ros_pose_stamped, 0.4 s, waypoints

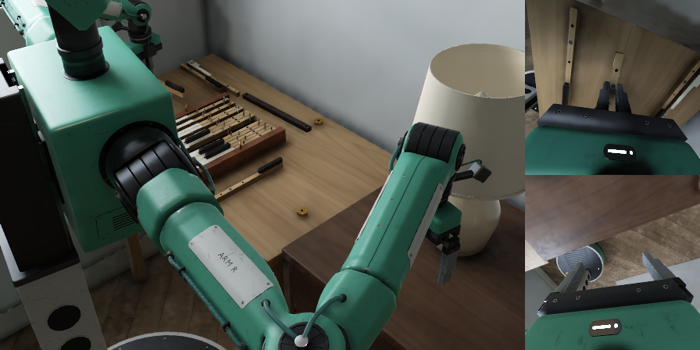R 415 -478 1059, 0 0 -100, 0 -100 0, 110. L 370 715 862, 0 0 -100, 95 31 0, 11. Base. Camera -146 -1037 1824, 36 71 -61, 87 -49 -5
right_pose: {position: {x: 0.4153, y: -0.4781, z: 1.0591}, orientation: {x: 1.000, y: 0.000, z: -0.001, w: 0.001}}
right_gripper: {position: 0.1100}
left_pose: {position: {x: 0.3698, y: 0.7154, z: 0.8620}, orientation: {x: 0.587, y: 0.810, z: 0.002, w: 0.001}}
left_gripper: {position: 0.0113}
base: {forward: 0.0000, left: 0.0000, turn_left: 0.000}

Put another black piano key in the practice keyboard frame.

right_pose: {position: {x: 0.4154, y: -0.4787, z: 1.0583}, orientation: {x: 1.000, y: 0.000, z: -0.002, w: -0.001}}
left_pose: {position: {x: 0.4050, y: 0.6330, z: 0.8978}, orientation: {x: 0.758, y: 0.652, z: -0.006, w: 0.003}}
left_gripper: {position: 0.0003}
base: {forward: -0.0001, left: 0.0000, turn_left: 0.000}
